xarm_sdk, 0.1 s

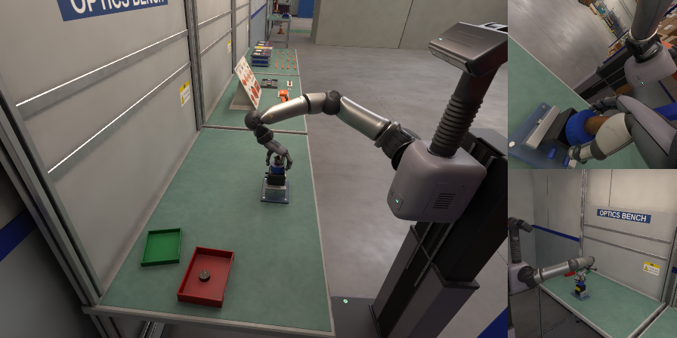R 474 -226 131, 0 0 -100, -97 26 0, 63, tips 12 1 104, 20 77 105, 5 77 105, -8 34 55. Base. Camera 537 667 710, 3 -83 -56, -100 -5 3
arm.set_servo_cartesian([473.8, -225.8, 131.3, 180.0, 0.0, -105.0])
arm.set_gripper_position(660)
arm.move_thumb(12.4, 1.4, 104.5)
arm.move_index(20.2, 76.6, 105.4)
arm.move_middle(5.5, 76.7, 105.3)
arm.move_ring(-8.2, 33.7, 55.1)
base.move(0.0, 0.0, 0.0)

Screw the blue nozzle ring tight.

arm.set_servo_cartesian([474.1, -224.7, 131.3, 179.9, 0.1, -72.5])
arm.set_gripper_position(666)
arm.move_thumb(12.8, 1.2, 104.4)
arm.move_index(20.1, 76.8, 105.4)
arm.move_middle(5.5, 76.9, 105.4)
arm.move_ring(-8.2, 33.8, 54.9)
base.move(0.1, -0.1, 0.0)
